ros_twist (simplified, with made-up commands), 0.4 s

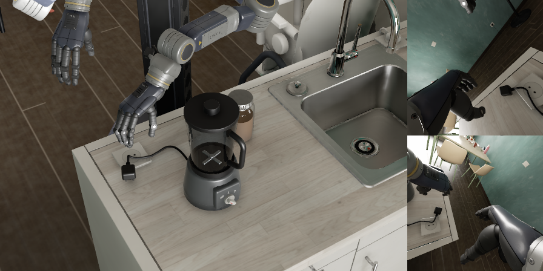R 577 28 273, 0 0 -100, 100 0 0, 96, tips 15 -12 123, 21 106 124, 4 106 125, -13 107 122, -28 104 102. L 677 201 168, 29 13 -95, -69 71 -11, 53, tips 15 -13 124, 21 -81 126, 4 -82 125, -12 -82 122, -28 -84 109. Camera 1639 635 1196, -69 -19 -70, -26 97 -1

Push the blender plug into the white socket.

right_twist: {linear: {x: 0.000, y: 0.000, z: 0.000}, angular: {x: 0.00, y: 0.00, z: 0.00}}
right_gripper: {position: 0.096}
right_thumb: {thumb_x: 0.000, thumb_y: 0.000, thumb_z: 0.000}
right_index: {index_x: 0.000, index_y: 0.000, index_z: 0.000}
right_middle: {middle_x: 0.000, middle_y: 0.000, middle_z: 0.000}
right_ring: {ring_x: 0.000, ring_y: 0.000, ring_z: 0.000}
right_little: {little_x: 0.000, little_y: 0.000, little_z: 0.000}
left_twist: {linear: {x: -0.003, y: -0.073, z: -0.133}, angular: {x: 0.25, y: -0.01, z: -0.64}}
left_gripper: {position: 0.053}
left_thumb: {thumb_x: 0.000, thumb_y: 0.000, thumb_z: 0.000}
left_index: {index_x: 0.000, index_y: 0.000, index_z: 0.000}
left_middle: {middle_x: 0.000, middle_y: 0.000, middle_z: 0.000}
left_ring: {ring_x: 0.000, ring_y: 0.000, ring_z: 0.000}
left_little: {little_x: 0.000, little_y: 0.000, little_z: 0.000}
